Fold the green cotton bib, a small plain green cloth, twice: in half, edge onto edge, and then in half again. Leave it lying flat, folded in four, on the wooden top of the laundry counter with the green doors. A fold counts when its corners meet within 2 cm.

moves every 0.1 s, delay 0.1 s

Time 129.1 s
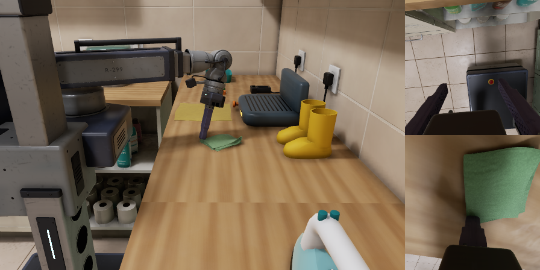C523 R497598476479594475537484408000e487539483 L328601562500600500600500499080e328539537

R499496501492500496500
R499494501490500495500
R499493501488500494500
R500491501488500493500
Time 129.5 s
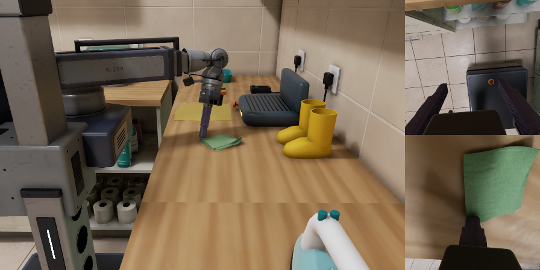C523 R497596477484592464535471411000e484539489 L328601562500600500600500499080e328539537

R499490501487499493500
R499489501487499493500
R499488502489499493500
R500492502493499495500
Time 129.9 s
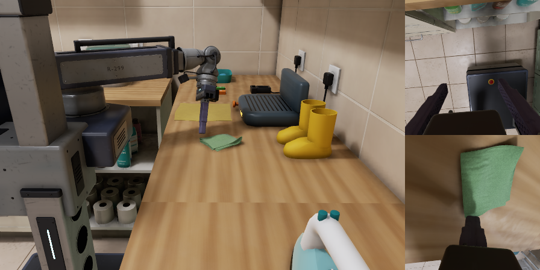C523 R497593477493586449533454417000e479539496 L328601562500600500600500499080e328539537

hold
R500498500499500500500
hold
R499499500
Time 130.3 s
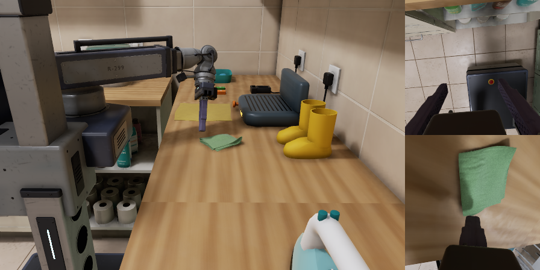C523 R497592477495585447532451419000e479539497 L328601562500600500600500499080e328539537

R502499499
R508499497500500499500
R517499495
R525499494500499498500
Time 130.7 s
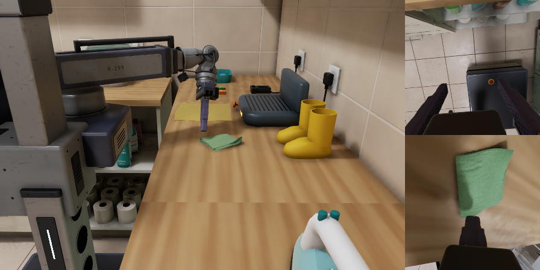C523 R500592476496585447532451419000e481539497 L328601562500600500600500499080e328539537

R533498493499499498500
R538498491499499497500
R539498491499499497500
R536498491499499498500
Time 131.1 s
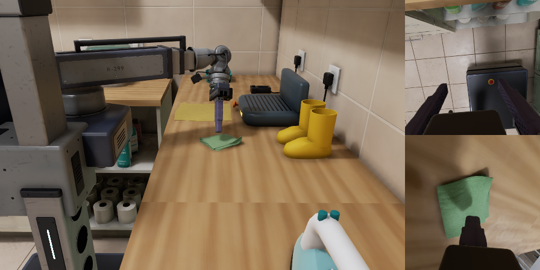C523 R513591473499584446531449420000e492539496 L328601562500600500600500499080e328539537

R530497493499499498500
R524498494
R515498496
R507498498500499499500
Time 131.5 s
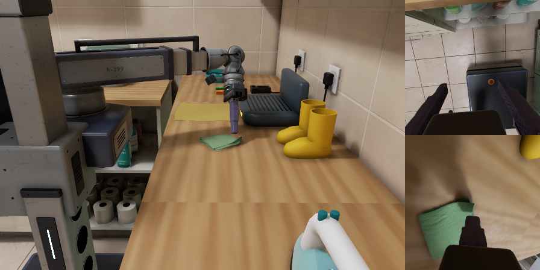C523 R523591471500584445531448421000e500539495 L328601562500600500600500499080e328539537

hold
hold
hold
R500499501
R501501502501501501500
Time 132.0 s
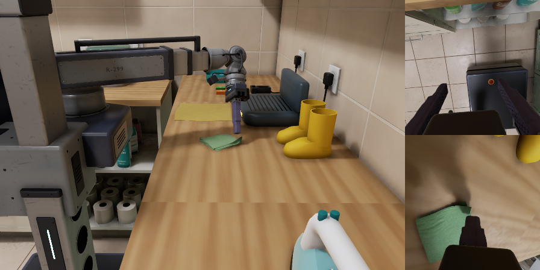C523 R524591471502584445531447421000e500539495 L328601562500600500600500499080e328539537

R502502503503501503500
R502504503504501503500
R501505502505500503500
R501505502506500502500
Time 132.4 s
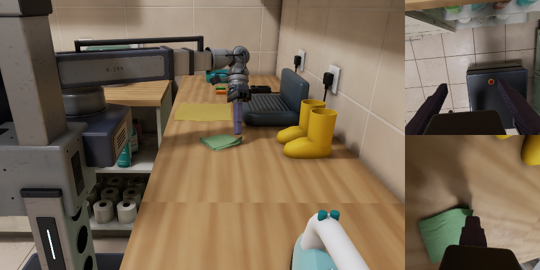C523 R525593472498586449532452418000e503539494 L328601562500600500600500499080e328539537

R502504501505500502500
R502504502505500502500
R502504501505500502500
R502504502506500502500
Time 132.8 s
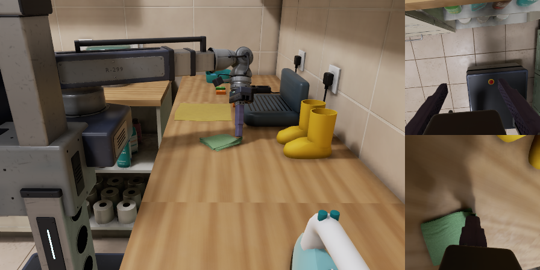C523 R525595472495589455534459415000e505539491 L328601562500600500600500499080e328539537

R502504501506500502500
R502504502506500502500
R502503501505500502500
R501503501505500502500
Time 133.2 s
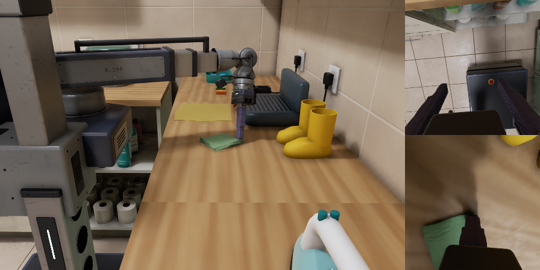C523 R526596473493592462535467412000e507539488 L328601562500600500600500499080e328539537

R501502501505500502500
R500502500504500501500
R500501500503500501500
R499500500502500501500
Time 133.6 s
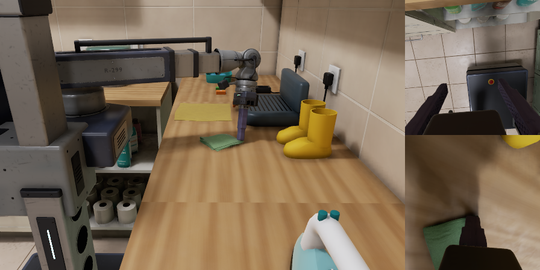C523 R527598473491594467535472411000e509539486 L328601562500600500600500499080e328539537

hold
hold
R500500501501500500500
R500500500502500500500
R500500500
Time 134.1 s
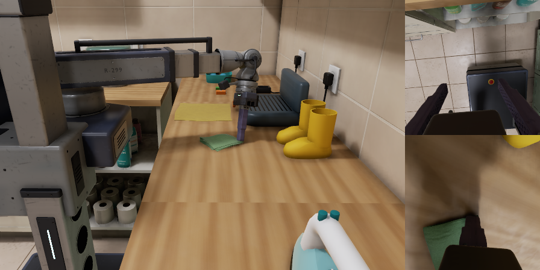C523 R527598473490594469536474410000e509539485 L328601562500600500600500499080e328539537

hold
R500498500498500499500
R500496500496500498500
R499494501493500497500
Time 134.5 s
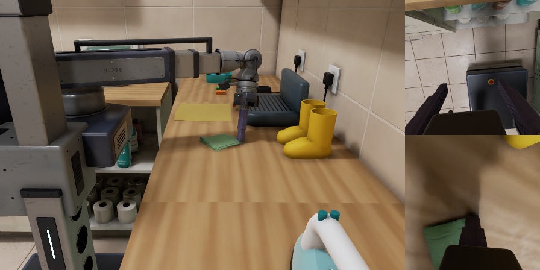C523 R527598473491594468536473410000e509539486 L328601562500600500600500499080e328539537

R499492501490500496500
R499489501488500496500
R499487501487500495500
R499486501487500495500
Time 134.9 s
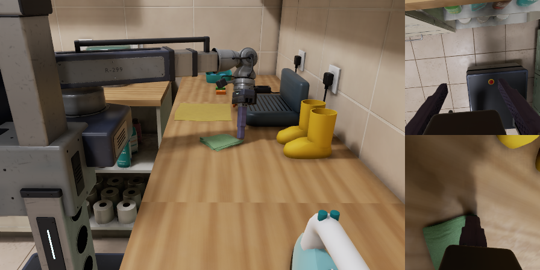C523 R527595473495590456534460415000e506539493 L328601562500600500600500499080e328539537

R499486501488500495500
R499490500492500497500
hold
R500498500
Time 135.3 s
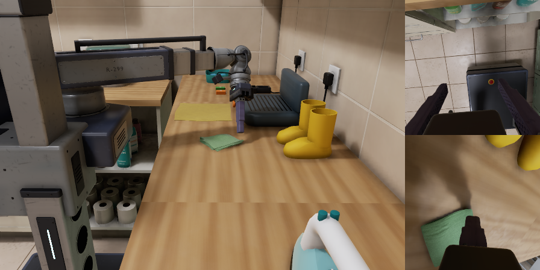C523 R527591473500583445531447421000e504539498 L328601562500600500600500499080e328539537

hold
hold
R495500496501499500500
R490500491501498501500
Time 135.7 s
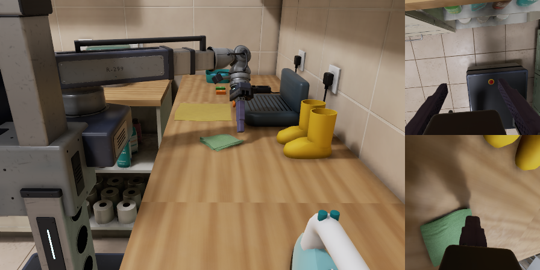C523 R527591473500583444531447421000e504539497 L328601562500600500600500499080e328539537

R484501485502496502500
R480502482502495502500
R477502479503494502500
R477502479503493502500
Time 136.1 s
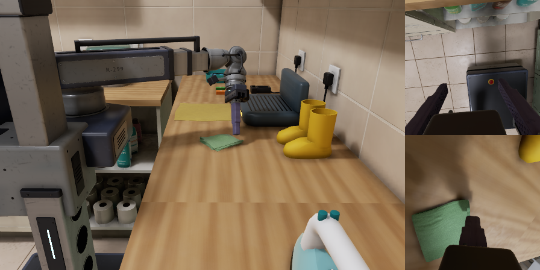C523 R521592467501585447537450422000e496539490 L328601562500600500600500499080e328539537

R482501482502494502500
R486501487501496501500
R493500493
hold
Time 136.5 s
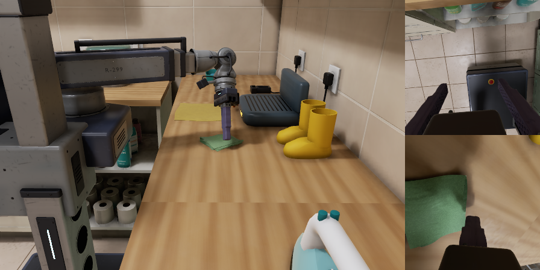C523 R514593461503586449543453423000e489539484 L328601562500600500600500499080e328539537

R500499500500500500500
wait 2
R499497500 L499498500
R499492500e500493500 L499492500e500493500
R499484500e500485500 L500484500e500485500
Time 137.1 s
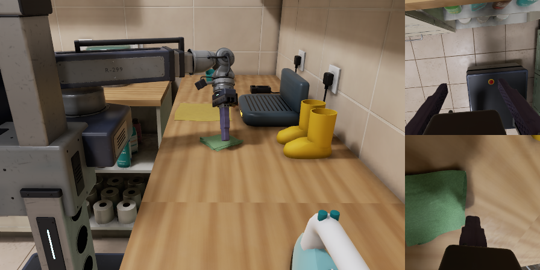C523 R514592460503586449543453423000e489538484 L328601562500600500600500499080e328538537

R499475500e501478501 L500476500e500478500
R500469500e501475503 L500469500e500475500
R500467501e501474504 L499467500e500474500
R500469501e501475503 L499468500e500475500
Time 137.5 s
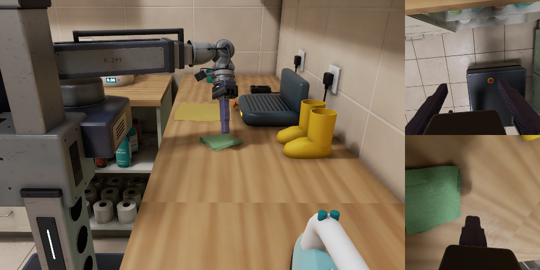C523 R514583460503585448543452424000e489529484 L328592562500600500600500499080e328529537

R499470500e500475501 L499468500e500475500
R499470500e500475500 L500468501e500475500
R499470500e500475501 L500468501e500475500
R500471501e501475500 L500469501e500475500
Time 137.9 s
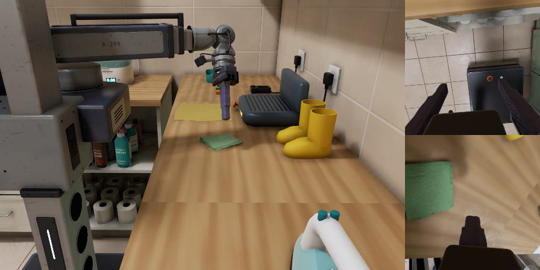C523 R514573460503585448543452424000e489519484 L328582562500600500600500499080e328519537

R500475500e501475498 L499473500e500475500
R500483500e501481497 L499481500e500481500
hold
L500499500
